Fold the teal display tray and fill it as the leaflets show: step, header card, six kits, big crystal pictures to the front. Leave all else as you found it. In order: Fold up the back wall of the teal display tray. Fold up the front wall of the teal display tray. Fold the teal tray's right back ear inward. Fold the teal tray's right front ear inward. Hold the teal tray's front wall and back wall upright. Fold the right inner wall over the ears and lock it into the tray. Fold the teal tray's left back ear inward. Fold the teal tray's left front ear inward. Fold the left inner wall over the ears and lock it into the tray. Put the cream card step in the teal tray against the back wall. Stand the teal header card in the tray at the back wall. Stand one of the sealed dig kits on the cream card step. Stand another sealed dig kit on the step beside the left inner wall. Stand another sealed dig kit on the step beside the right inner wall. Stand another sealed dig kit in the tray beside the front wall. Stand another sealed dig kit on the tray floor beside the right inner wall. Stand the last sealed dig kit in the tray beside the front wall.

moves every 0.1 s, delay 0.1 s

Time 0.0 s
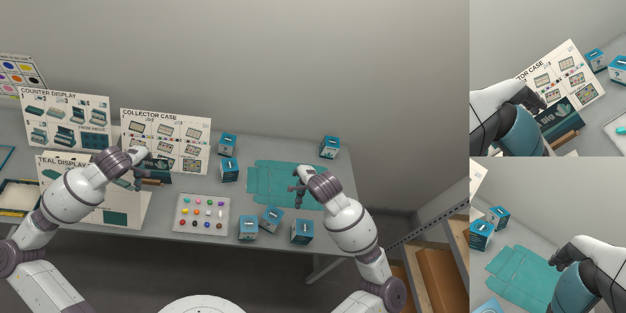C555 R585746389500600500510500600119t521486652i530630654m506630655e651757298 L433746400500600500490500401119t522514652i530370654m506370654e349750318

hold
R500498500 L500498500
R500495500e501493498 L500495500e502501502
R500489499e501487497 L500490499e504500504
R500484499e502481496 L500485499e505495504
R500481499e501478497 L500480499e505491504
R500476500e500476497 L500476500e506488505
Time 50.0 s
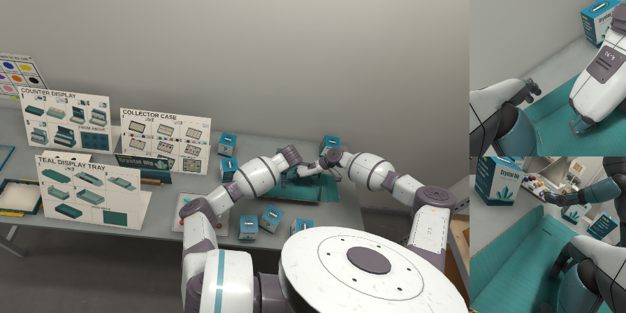C555 R615816438499600500400499506031t524522636i524594638m508554593e685706354 L586799440498598482494482402119t521544630i535339632m506344638e490757360

Ri499506503 Lm500499503
Li501496498m500497501
Li501495497m500495500
Rt500497501 Li501495497m500494499
Li500495497m500494499
Ri499506503 Li500495496m500494499
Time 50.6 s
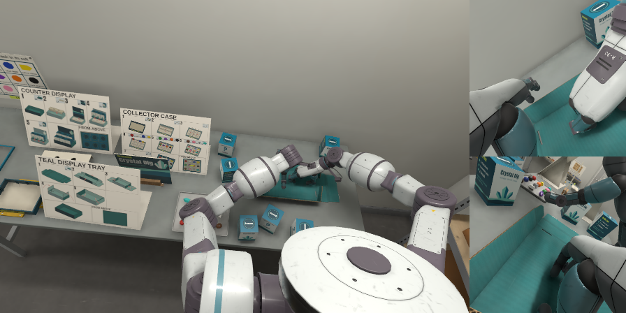C555 R615816438499600500400499506032t524522636i524594638m508554593e686706354 L586799440498598482494482402119t521544630i537329626m507339641e490757360

Li500496496m500494498
Ri499507503 Lm500494498
Rt499497501 Lm500494498
Lm500495498
Rt499498501 L500505502m500495498
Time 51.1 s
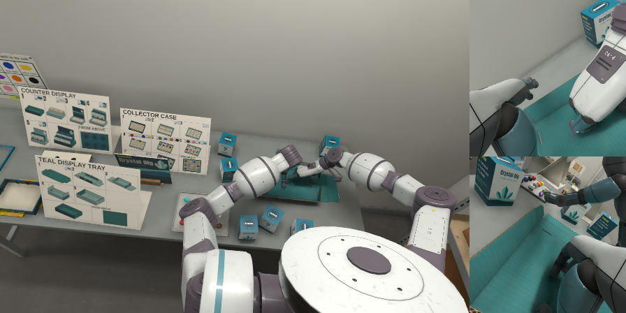C555 R615816438499600500400499506032t524521637i524595638m508554593e686706354 L586799440498598482494482402119t521544630i537324621m507329638e490757360

L499510503501499499500m500495497
L499524502m500495497
Rt499498501 L499534500m500495497
L500526491m500496498
Ri499505502 L500508483502500500500m500496498
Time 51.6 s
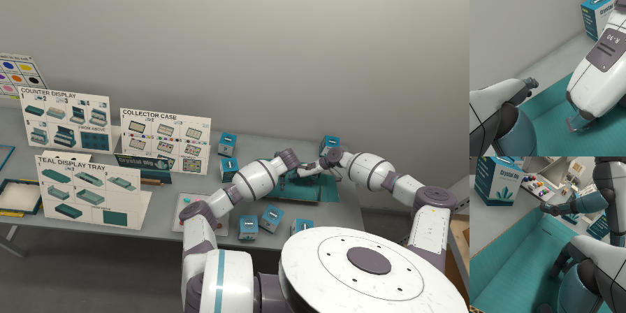C555 R615816438499600500400499506033t523521637i524595639m508554593e686706354 L585807440499599483494483402119t521544630i537324621m507321634e490759357

L500496478504500500500m500496497e486507490
Rt499499500 L499500477505500500500m500496498
L499506485507500500500i501501502m500497498
L500510494510500500500i501502503m499497498
L500509499508500500500i501503503m499495495
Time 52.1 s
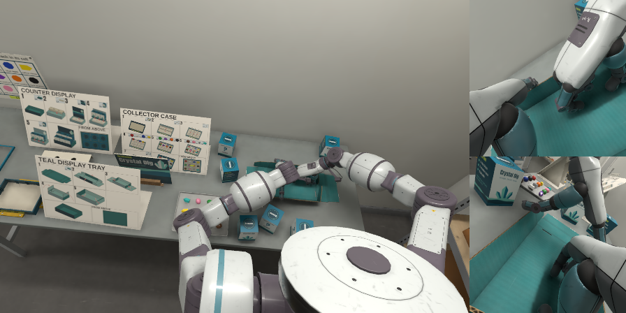C555 R615816438499600500400499506033t523521636i524595638m508554593e686706354 L585809431500600491494491401119t521544630i537323620m506313629e484764352

Li501498496
Li500495493m500499498
Rt500499500i499504502 L501503502i499497495m501500500
Li498502501m501500499
Li498508510m501508508
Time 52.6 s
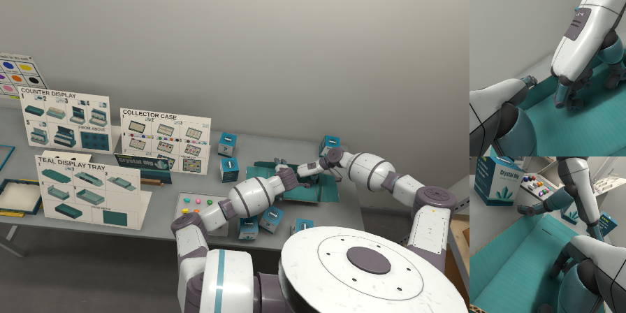C555 R615816438498600500400498506033t523521636i524595638m508554593e686706354 L585810431500600498494498400119t521545629i538319615m506308624e482765349

Rt500500501i499504503 Li497505506m500512513
Ri499503503 Li496504506
Lt501498502i497502503m500505506
Rt501500500 Li499502503
hold
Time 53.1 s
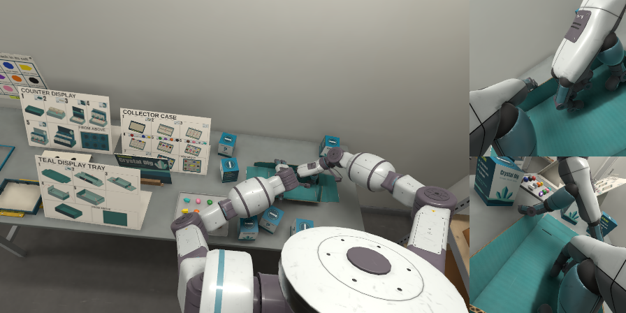C555 R615816438498600500400498506033t523521637i524595638m508554593e686706354 L585810431500600499494499400119t521545630i534324621m506315631e482765349

Li500503503
hold
Rt500501500
hold
hold
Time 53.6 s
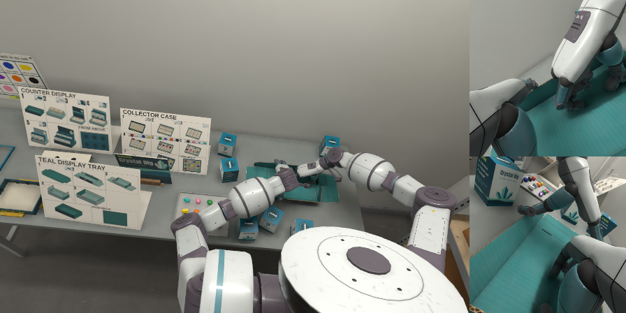C555 R615816438498600500400498506032t523522636i524595638m508554593e686707354 L585810431500600499494499400119t521545630i534326623m506316632e482765349

L498503505
Ri499503502 L497501508
L497500512498500500500
Rt500499500 L499499515498500500500i499502502
L499499517t499498502i499502502m499501501
L500500517m500502502
